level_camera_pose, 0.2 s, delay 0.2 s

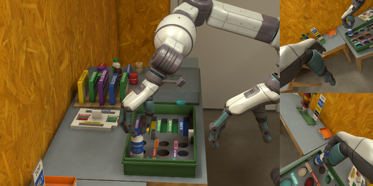R -24 760 1277, -1 100 0, -91 -1 -41, 14, tips 22 40 153, 30 74 154, 6 76 154. L 256 640 1019, 0 100 0, 100 0 5, 119, tips 21 14 152, 30 -130 154, 6 -130 154. Base. Camera 913, -1 44 90, 100 2 0
R494690569499600500409499459014t500500500i500500500m500500500 L564660505500600500600500505119t500500500i500500500m500500500 B500500500

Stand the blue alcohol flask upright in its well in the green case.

R494691569499600500409499459000t502512497i499493498m500495498
